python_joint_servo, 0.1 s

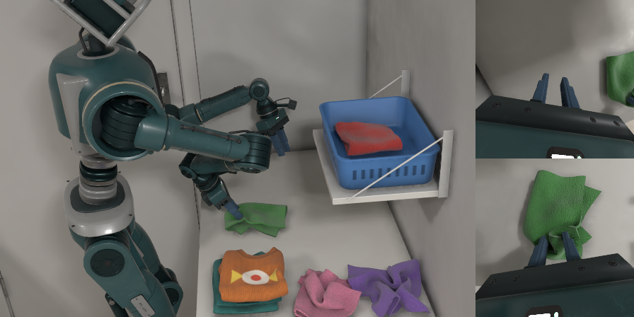R joints 67 4 -124 106 28 -84 128, 334 5 796, 53 -3 -85, -6 -100 0, 30. L joints 28 14 -15 85 32 -91 -32, 543 179 868, 24 -27 -93, -75 -66 0, 24. Torso joints 465. Base. Camera -25 -1564 1845, 20 85 -48, 96 -27 -8
right.servo_j([1.168, 0.070, -2.172, 1.844, 0.484, -1.459, 2.230])
right.gripper.move(0.030)
left.servo_j([0.494, 0.247, -0.268, 1.478, 0.565, -1.588, -0.567])
left.gripper.move(0.024)
torso.move(0.465)
base.move(0.000, 0.000, 0.000)

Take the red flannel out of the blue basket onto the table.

right.servo_j([1.181, 0.075, -2.160, 1.867, 0.495, -1.474, 2.226])
right.gripper.move(0.046)
